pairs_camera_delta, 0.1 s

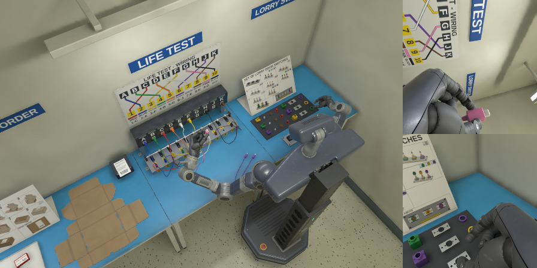R 771 -200 2087, -57 25 78, 33 -80 50, 12, tips 15 28 124, 15 66 125, 7 43 74, -10 40 66, -21 39 60. L 21 -2 1572, 73 -58 -36, 36 77 -52, 4, tips 15 -34 124, 16 -60 125, 6 -45 62, -10 -43 56, -22 -42 51. Base. Camera 1855, -5 -54 -84

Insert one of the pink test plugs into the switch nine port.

R: position x=+0 y=+0 z=+0 rotation rx=-0.1 ry=+0.0 rz=+0.0 grip=-1 thumb thumb_x=-1 thumb_y=+1 thumb_z=+0 index index_x=+0 index_y=+0 index_z=+0 middle middle_x=+0 middle_y=+0 middle_z=+0 ring ring_x=+0 ring_y=+0 ring_z=+0 little little_x=+0 little_y=+0 little_z=+0 | L: position x=+11 y=+3 z=+53 rotation rx=-4.6 ry=-9.8 rz=+6.6 grip=-4 thumb thumb_x=+1 thumb_y=-14 thumb_z=-5 index index_x=+2 index_y=+16 index_z=-6 middle middle_x=+0 middle_y=+0 middle_z=+1 ring ring_x=+0 ring_y=+1 ring_z=+0 little little_x=+1 little_y=+1 little_z=+0
